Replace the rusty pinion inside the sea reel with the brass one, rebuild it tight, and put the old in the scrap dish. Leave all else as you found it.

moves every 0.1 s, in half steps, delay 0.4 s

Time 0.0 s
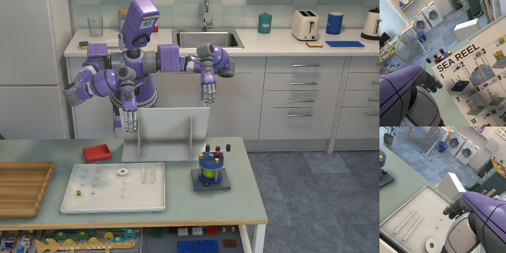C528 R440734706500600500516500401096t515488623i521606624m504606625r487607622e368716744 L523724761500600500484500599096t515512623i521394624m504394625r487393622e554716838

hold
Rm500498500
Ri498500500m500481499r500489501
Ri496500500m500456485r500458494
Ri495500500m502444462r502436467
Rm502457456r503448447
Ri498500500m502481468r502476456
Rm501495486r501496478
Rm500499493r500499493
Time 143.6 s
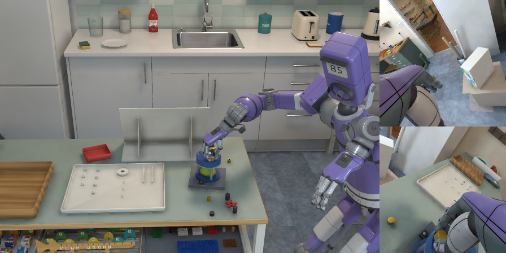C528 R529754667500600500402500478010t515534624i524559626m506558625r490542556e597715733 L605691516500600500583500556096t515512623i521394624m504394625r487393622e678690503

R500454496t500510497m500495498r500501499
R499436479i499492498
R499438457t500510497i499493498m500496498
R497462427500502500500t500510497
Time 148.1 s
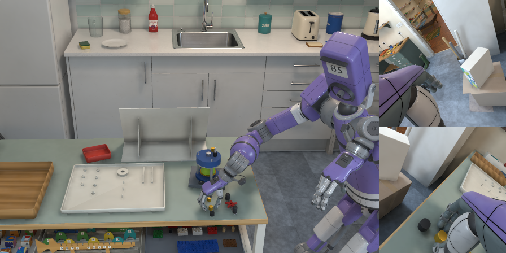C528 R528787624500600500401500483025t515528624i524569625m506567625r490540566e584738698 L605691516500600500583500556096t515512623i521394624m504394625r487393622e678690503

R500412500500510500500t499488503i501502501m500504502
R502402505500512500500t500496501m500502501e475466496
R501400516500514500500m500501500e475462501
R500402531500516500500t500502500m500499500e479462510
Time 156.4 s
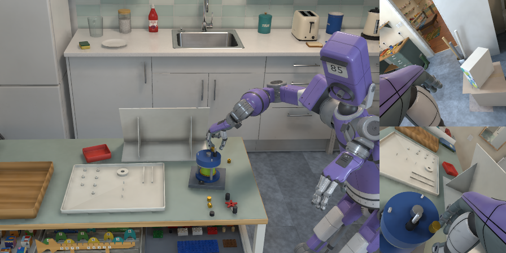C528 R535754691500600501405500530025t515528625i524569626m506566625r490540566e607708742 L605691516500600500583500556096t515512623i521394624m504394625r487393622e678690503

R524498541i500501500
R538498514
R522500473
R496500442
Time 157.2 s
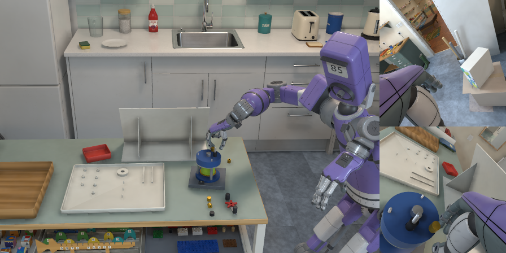C528 R535754690500600501405500530026t515528625i523572626m506566625r490540566e607709742 L605691516500600500583500556096t515512623i521394624m504394625r487393622e678690503

R510502516
hold
hold
hold
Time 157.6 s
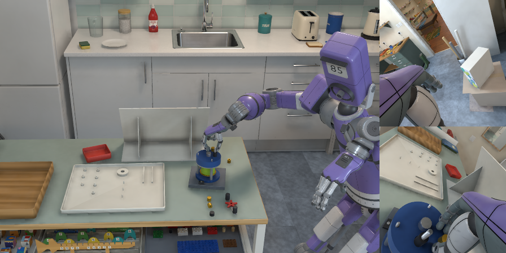C528 R530754686501600501404500529023t515528625i524565625m506566625r490540566e602715737 L605691516500600500583500556096t515512623i521394624m504394625r487393622e678690503

R502500510
R504498520
R519498521
R531498509
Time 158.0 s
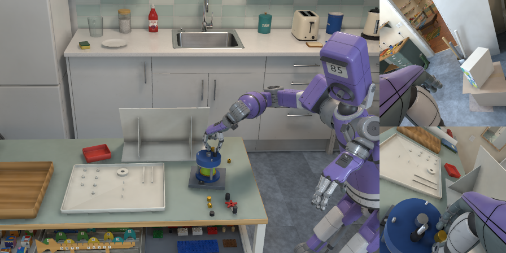C528 R531755688500600501404500529023t515528625i524565625m506566625r490540566e603713739 L605691516500600500583500556096t515512623i521394624m504394625r487393622e678690503

R517500475e493502496
R493500447498500499500e464540469
R473500455i500493499e463542466
R469500491i500493499m501499500
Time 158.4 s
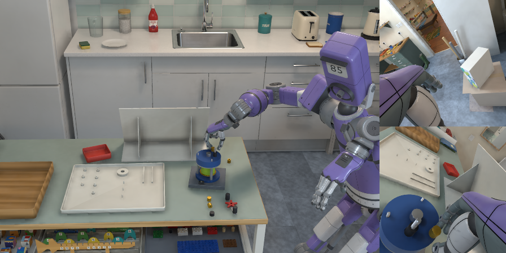C528 R534754691500600501404500529023t515528625i524566625m506566625r490540566e606710741 L605691516500600500583500556096t515512623i521394624m504394625r487393622e678690503

R484500528i500498500m501496500
R507500548i500501500m500499500
R529500537
R537500507
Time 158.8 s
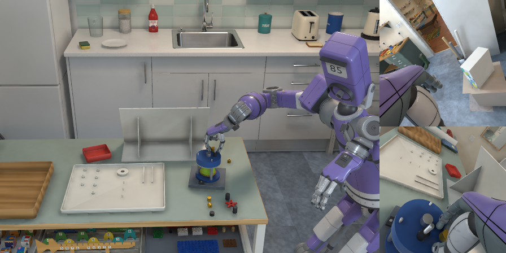C528 R532754685500600500405500530025t515528625i524567625m506569626r490540566e602714738 L605691516500600500583500556096t515512623i521394624m504394625r487393622e678690503

R515502465
R489500441
R471500454i501494499
R469500491i500494499
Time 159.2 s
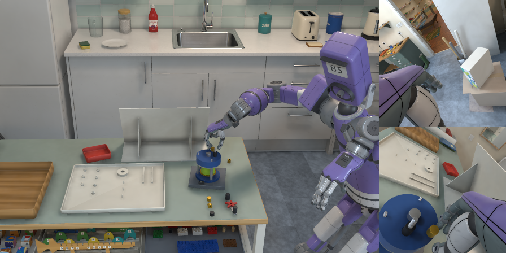C528 R534754692500600500404500529023t515528625i524566625m506566625r490540566e607709742 L605691516500600500583500556096t515512623i521394624m504394625r487393622e678690503

R485500530i500498500m501495499
R507498548i499500500m500499500
R529500537i500501500
R537500507
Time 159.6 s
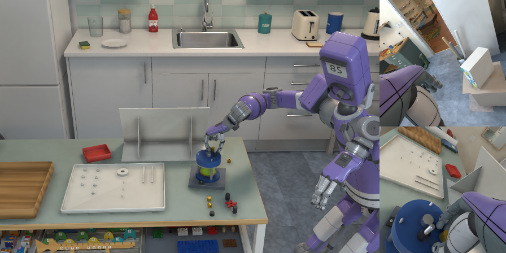C528 R531754685501600500405501530024t515528625i524566625m506568626r490540566e602715737 L605691516500600500583500556096t515512623i521394624m504394625r487393622e678690503

R517500466
R488500443
R471502454i500494499
R469500491i500493499
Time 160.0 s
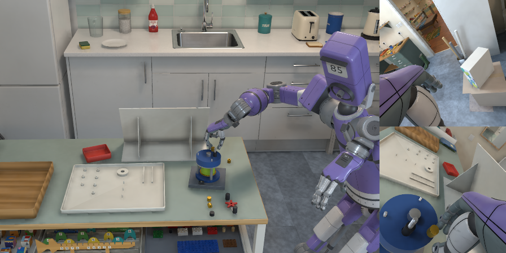C528 R534754692500600500404500529023t515528625i524566625m506565625r490540566e607709742 L605691516500600500583500556096t515512623i521394624m504394625r487393622e678690503

R486500529i500498500m501496499
R507498548
R529500537i500501500
R535500506
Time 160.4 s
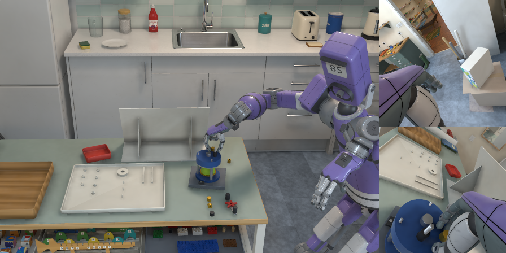C528 R532754685501600500405501530024t515528625i524566625m506568626r490540566e602715737 L605691516500600500583500556096t515512623i521394624m504394625r487393622e678690503

R515500465e490512493
R491500442
R471500454i500494499
R470500489i499493499
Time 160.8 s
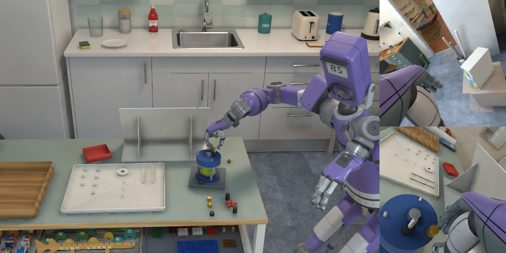C528 R534754692500600500404500529023t515528625i524565625m506566625r490540566e607710742 L605691516500600500583500556096t515512623i521394624m504394625r487393622e678690503

R486500529i500499500
R506500550
R529500537
R536500505
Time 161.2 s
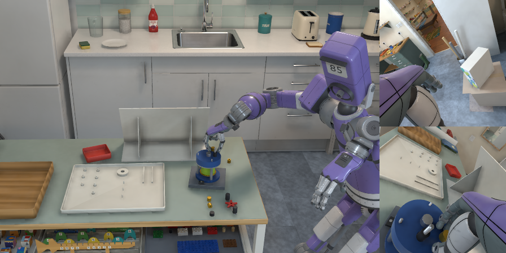C528 R531754685501600500405501530024t515528625i524566625m506568626r490540566e602714737 L605691516500600500583500556096t515512623i521394624m504394625r487393622e678690503

R515500465
R491500442500500500500
R473500455i500494499
R468500488i499493499
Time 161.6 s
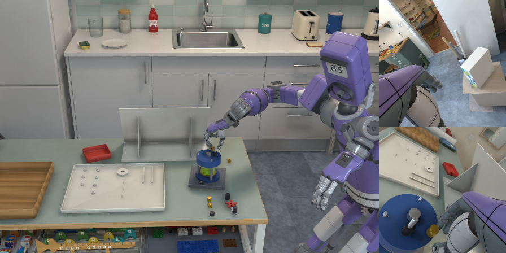C528 R534754692500600500404500529023t515528625i524565625m506566625r490540566e607709742 L605691516500600500583500556096t515512623i521394624m504394625r487393622e678690503

R484500528i500498500
R507500548i500501500
R529500537i500501500
R535500506
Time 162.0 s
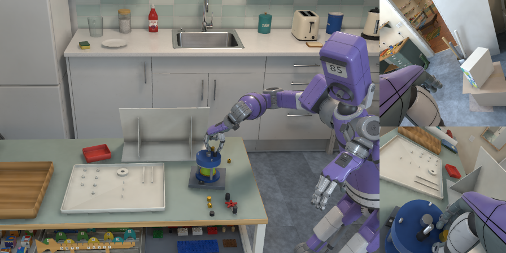C528 R532754685500600500405500530026t515528625i524567626m506570627r490540566e602715737 L605691516500600500583500556096t515512623i521394624m504394625r487393622e678690503

R517500466
R490500444
R472502457i500494499
R470502489i500493499
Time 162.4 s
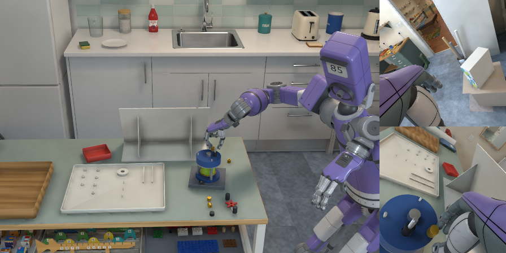C528 R534754692500600500404500529023t515528625i524566625m506566625r490540566e607710741 L605691516500600500583500556096t515512623i521394624m504394625r487393622e678690503

R486500515i500498500
R503498521i500501500
R509500513i500501500
hold
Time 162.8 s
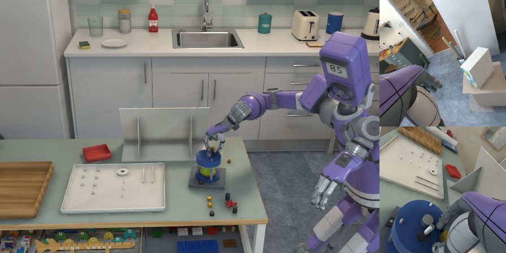C528 R532754685500600500404500530025t515528625i524567626m506570626r490540566e603716737 L604691516500600500583500556096t515512623i521394624m504394625r487393622e678690503

hold
hold
Rt500504500i500497500m500497500
Rt500506500i500495500m500495500
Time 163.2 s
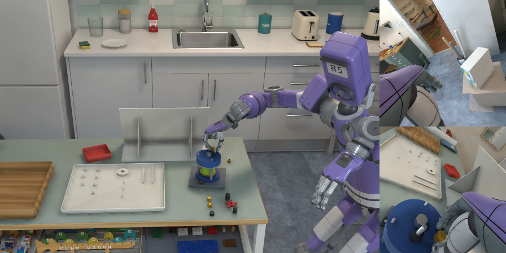C528 R532754688500600500404500529023t515528625i524566625m506566625r490540566e604714738 L605691516500600500583500556096t515512623i521394624m504394625r487393622e678690503

Ri500495500m500495500
Rt500505500i500495500m500495500
Rt500505499i500498500m500498499
Rt501509497i499496499m500496498r500500498
Rt501513495i499495498m499494497r500500497
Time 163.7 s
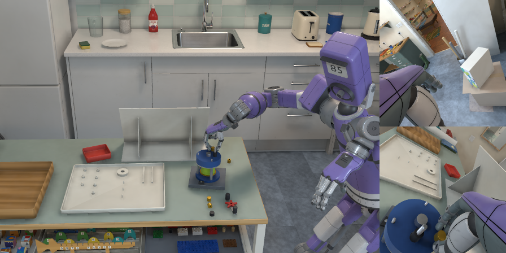C528 R531754688500600500404500529018t515531625i524563625m506563626r490540566e604714739 L605691516500600500583500556096t515512623i521394624m504394625r487393622e678690503

hold
Rt501513496i499494498m499493497r500500497
Ri499494498r500500497
hold
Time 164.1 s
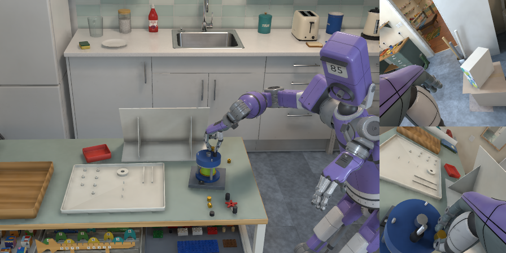C528 R531754688500600500404500529011t515534624i524560626m507561625r490541565e604714739 L605691516500600500583500556096t515512623i521394624m504394625r487393622e678690503

Rr500500497
hold
R500498500
R500496500r500501498
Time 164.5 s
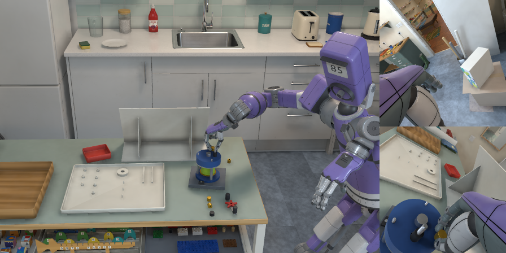C528 R532754688500600500404500529009t515535624i524559625m505559625r490541561e604714739 L605691516500600500583500556096t515512623i521394624m504394625r487393622e678690503

hold
R500496500
R500498500i498493498r500501498
hold
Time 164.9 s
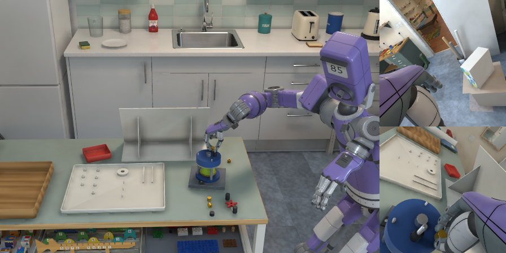C528 R532754688500600500404500529009t515535624i524559625m505559625r490541559e604714739 L605691516500600500583500556096t515512623i521394624m504394625r487393622e678690503

hold
R500478500
R499454497
R497438479500496500500e478490491
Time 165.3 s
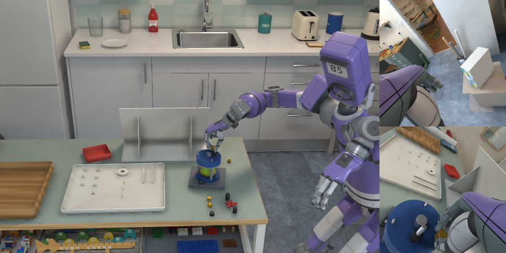C528 R532753688500600500404500529009t515536624i524560625m505559625r490542556e604714739 L605691516500600500583500556096t515512623i521394624m504394625r487393622e678690503

R496438455500490500500e462502474
R494462428500484500500
R493490407500482500500
R492508395500482500500
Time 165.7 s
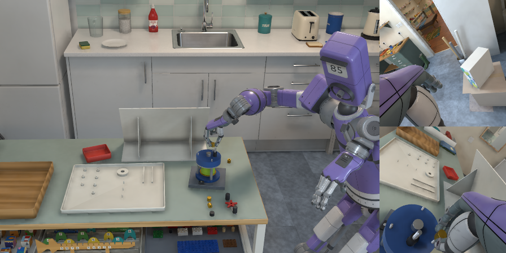C528 R531747687500600500404500529009t515536624i523560625m505559625r490542556e603713738 L605691516500600500583500556096t515512623i521394624m504394625r487393622e678690503

R493514394500484500500
R493518394500484500500
R492520395500484500500
R493530402500484500500
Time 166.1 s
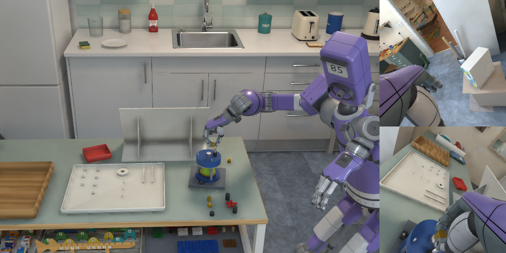C528 R530741671500600500402500518009t515536624i523560625m505559625r490542556e593717730 L605691516500600500583500556096t515512623i521394624m504394625r487393622e678690503

R494548405500482500500e477524439
R496566424499482502500
R496584437499480502500
R497594461498482499500
